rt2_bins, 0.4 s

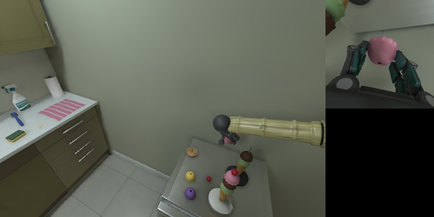R 764 -397 223, 37 -52 -77, 82 57 1, 59. Base. Camera 139 1 848, 83 2 -56, 2 -100 0

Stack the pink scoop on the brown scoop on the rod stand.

0 92 110 188 128 129 119 128 128 128 128
